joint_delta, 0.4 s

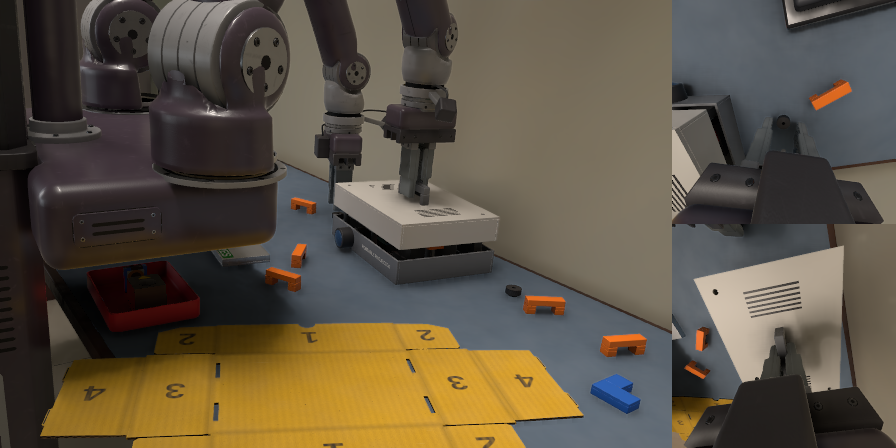R joints -25 26 27 89 0 39 -60, 435 -14 106, -1 0 -100, 99 -10 -1, 11. L joints -3 22 41 94 0 22 164, 417 173 36, 0 0 -100, 32 95 0, 33. Torso joints 578. Base. Camera -164 -791 360, 49 82 -31, 87 -50 6

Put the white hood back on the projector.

R499501502501500496501490 L499509503495500492500500 B500500500
